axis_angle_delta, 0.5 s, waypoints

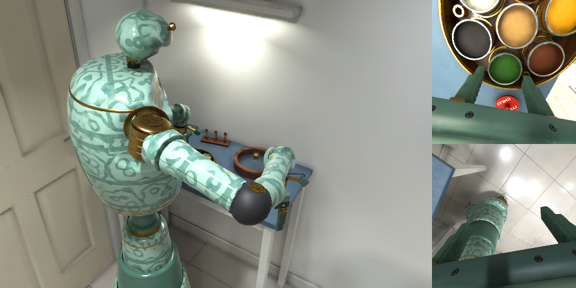R 386 -277 224, 0 0 -100, 0 -100 0, 110. L 219 350 64, 0 1 -100, -74 -67 -1, 59. Base. Camera -41 -1046 1051, 24 80 -55, 96 -28 3

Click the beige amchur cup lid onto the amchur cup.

right position: 0.0 0.0 0.0
left position: -6.9 11.3 1.8; rotation: 0.00 0.00 1.00 32.0
base: 0.0 0.0 0.0
